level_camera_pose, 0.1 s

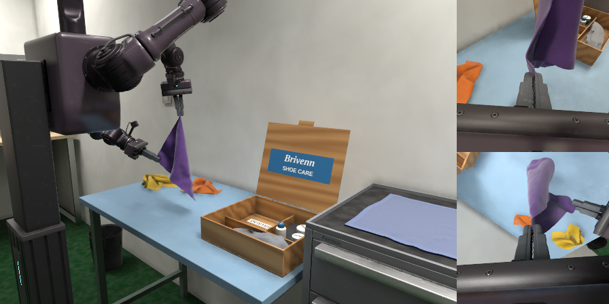R -185 113 1255, 8 98 18, -99 9 -6, 2. L -295 307 1301, 88 45 -12, -15 3 -99, 2. Base. Camera 523, 0 21 98, 100 0 0
R454528564508598518401509494002 L426577575588545488485503401002 B500500500

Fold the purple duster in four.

R454529562505598519400506492000 L422574579581554480474502403000
